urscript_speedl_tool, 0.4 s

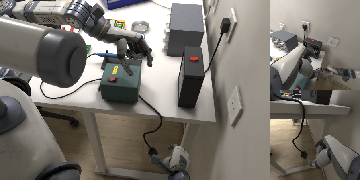R 111 814 387, -37 83 42, 62 -12 77, 35, tips 15 13 125, 15 81 125, 6 44 74, -10 40 66, -21 39 60. L 14 468 496, 37 75 -55, -84 1 -54, 33, tips 15 -14 124, 15 -79 125, 6 -44 74, -10 -40 66, -22 -39 60. Camera 1411, 0 75 66, 100 0 0

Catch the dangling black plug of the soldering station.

speedl(in_tool([-0.008, -0.004, 0.123, 0.02, 0.05, 0.04]), a=5) # right
rq_move(163) # right
set_thumb([0.000, 0.000, 0.000]) # right
set_index([0.000, 0.000, 0.000]) # right
set_middle([0.000, 0.000, 0.000]) # right
set_ring([0.000, 0.000, 0.000]) # right
set_little([0.000, 0.000, 0.000]) # right
speedl(in_tool([0.000, 0.000, 0.000, 0.00, 0.00, 0.00]), a=5) # left
rq_move(168) # left
set_thumb([0.000, 0.000, 0.000]) # left
set_index([0.000, 0.000, 0.000]) # left
set_middle([0.000, 0.000, 0.000]) # left
set_ring([0.000, 0.000, 0.000]) # left
set_little([0.000, 0.000, 0.000]) # left
